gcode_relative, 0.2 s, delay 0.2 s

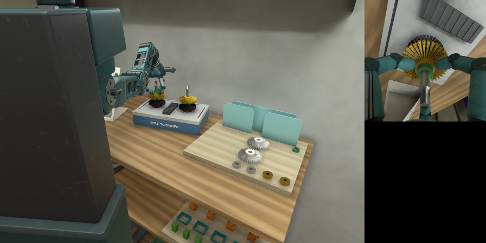R 732 -23 957, 0 0 -100, -95 32 0, 38, tips 0 -27 136, 23 13 136, -24 14 136. Base. Camera -393 -259 1366, 89 8 -45, 9 -100 0

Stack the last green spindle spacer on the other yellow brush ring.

G91 G1 X0.0 Y0.0 Z32.2 A0.0 B0.0 C0.0 S37.8
